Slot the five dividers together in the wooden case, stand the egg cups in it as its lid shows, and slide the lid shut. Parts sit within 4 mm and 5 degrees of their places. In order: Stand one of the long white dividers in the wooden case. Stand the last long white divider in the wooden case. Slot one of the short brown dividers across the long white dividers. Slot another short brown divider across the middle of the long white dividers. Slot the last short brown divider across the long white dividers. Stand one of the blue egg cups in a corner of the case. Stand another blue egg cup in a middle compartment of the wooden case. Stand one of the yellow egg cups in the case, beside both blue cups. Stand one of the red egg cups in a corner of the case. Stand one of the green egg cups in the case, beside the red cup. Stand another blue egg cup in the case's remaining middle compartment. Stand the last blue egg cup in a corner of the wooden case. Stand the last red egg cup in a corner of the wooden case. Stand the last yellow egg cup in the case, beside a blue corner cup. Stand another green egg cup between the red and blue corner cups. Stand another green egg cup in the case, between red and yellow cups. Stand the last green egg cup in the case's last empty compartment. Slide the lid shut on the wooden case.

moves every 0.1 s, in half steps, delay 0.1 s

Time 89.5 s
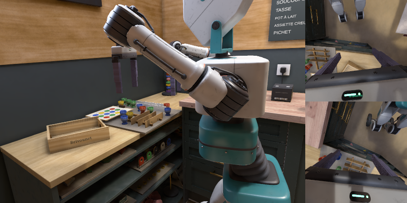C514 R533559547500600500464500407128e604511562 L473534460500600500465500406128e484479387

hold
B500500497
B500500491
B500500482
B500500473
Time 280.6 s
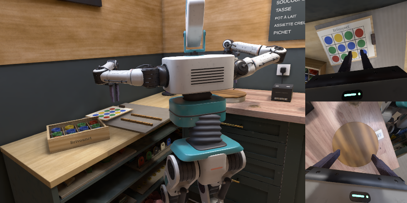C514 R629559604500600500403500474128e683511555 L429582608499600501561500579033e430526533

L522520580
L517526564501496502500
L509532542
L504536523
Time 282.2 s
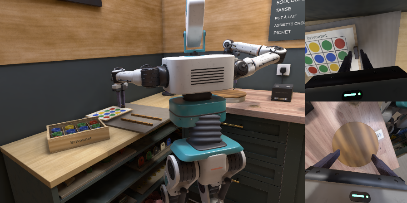C514 R629559604500600500403500474128e683511555 L435598629500600500555500584033e449531555

L500504500
hold
L500500500499500498467
L500500500
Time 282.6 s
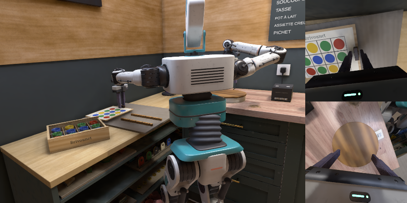C514 R629559604500600500403500474128e683511555 L435600629500600500555500584033e449532555

hold
hold
hold
hold
hold
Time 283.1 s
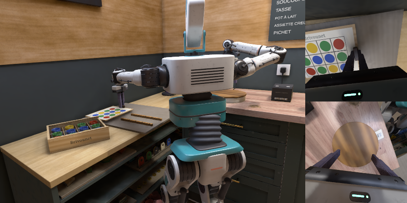C514 R629559604500600500403500474128e683511555 L435600629500600500555500584015e450531555

hold
L500480500
L502460499
L503434495
L508420488500502500500
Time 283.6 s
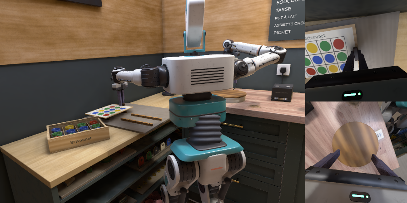C514 R629559604500600500403500474128e683511555 L436594629500600500555500584015e449530555

L524434470500506500500
L538460448500512500500
L546476433497516500500
L554484424497518500500
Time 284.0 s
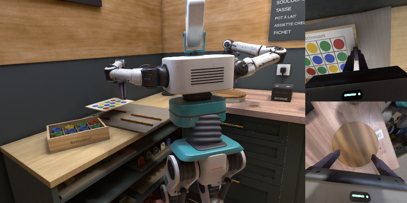C514 R629559604500600500403500474128e683511555 L441581620500600501560499580015e440525547

L559490420499518498500
L559494417497518497500
L562498418496518498500
L562498418497518500500
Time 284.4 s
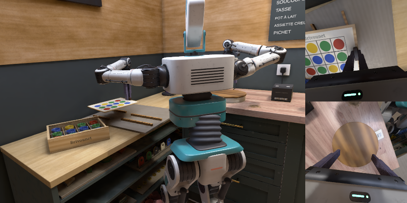C514 R629559604500600500403500474128e683511555 L454579603500600501571499571015e430526534

L562500418497518500500
L560504419497518500500
L560506419496520498500
L560506419497520497500e488496473
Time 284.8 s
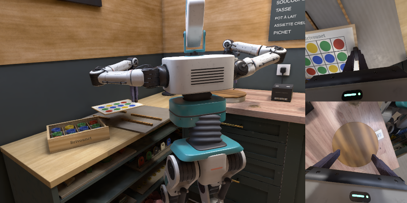C514 R629559604500600500403500474128e683511555 L467579585499600501580500560015e426527525

L561508421499520498500
L560512422497522500500
L552518431497520500500
L544524443499512498500
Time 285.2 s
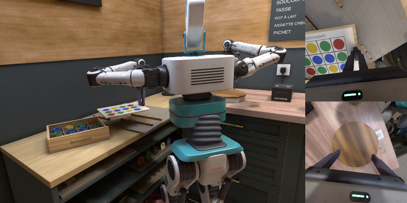C514 R629559604500600500403500474128e683511555 L480582567499600501588500547015e424527519

L532530458499506498500
L519534476
L509526490
L503514495
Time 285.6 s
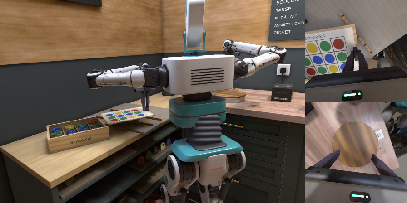C514 R629559604500600500403500474128e683511555 L486588559500600500590500543015e423529518

L500504500
hold
L500500500498500501500
hold
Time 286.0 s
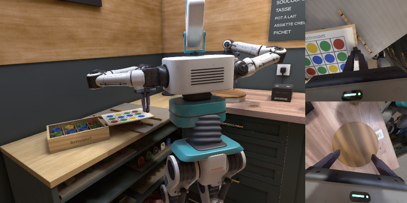C514 R629559604500600500403500474128e683511555 L486589559500600500590499543015e423530518

hold
L493504498
L488508495
L489510493498498501500
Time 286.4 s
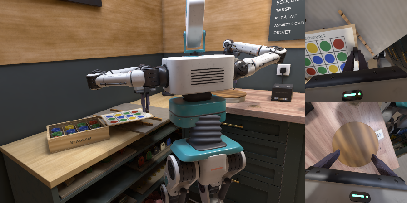C514 R629559604500600500403500474128e683511555 L485590559500600500590500543015e423530518

L495510497
L499508498
hold
L497500500500496500500
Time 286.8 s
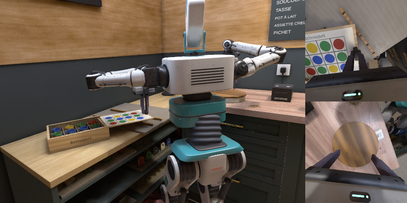C514 R629559604500600500403500474128e683511555 L484592558500600499590501544015e423531516

L494500502500494500500
L487500503500494500500
L480498501500494500500
L478498495
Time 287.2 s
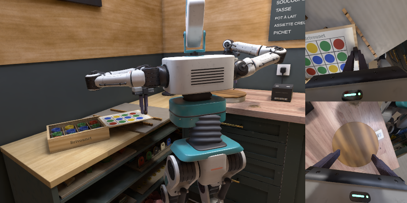C514 R629559604500600500403500474128e683511555 L482592558500600499588501547015e422531515

L478498489
L485498492
L492498496
L496498498
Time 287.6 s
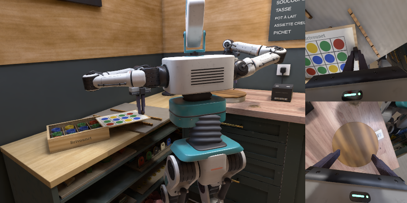C514 R629559604500600500403500474128e683511555 L478592557500600500588500548015e421531509

hold
hold
hold
L486500493
L470500483
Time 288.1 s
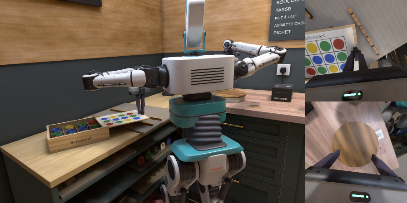C514 R629559604500600500403500474128e683511555 L478591557500600499588500548015e421530509

L456498475
L446498469
L442500468
L439500467
